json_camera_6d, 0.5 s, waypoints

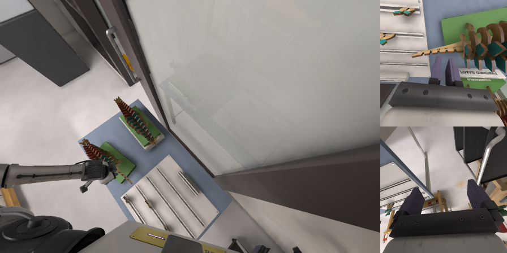R 317 572 565, -14 61 78, 60 68 -42, 94. L -416 256 733, -2 39 92, -58 -75 31, 13. Camera 980, 0 -37 -93
{"right": {"position": [0.317, 0.572, 0.565], "rotation": [0.787, -0.408, 0.463, 0.600, 0.679, -0.423], "gripper": 0.094}, "left": {"position": [-0.416, 0.256, 0.733], "rotation": [-0.814, 0.525, -0.247, -0.580, -0.754, 0.308], "gripper": 0.013}}

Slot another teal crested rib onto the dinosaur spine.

{"right": {"position": [0.317, 0.572, 0.565], "rotation": [0.787, -0.408, 0.462, 0.600, 0.679, -0.423], "gripper": 0.094}, "left": {"position": [-0.345, 0.326, 0.736], "rotation": [-0.996, 0.000, -0.086, -0.037, -0.900, 0.434], "gripper": 0.024}}
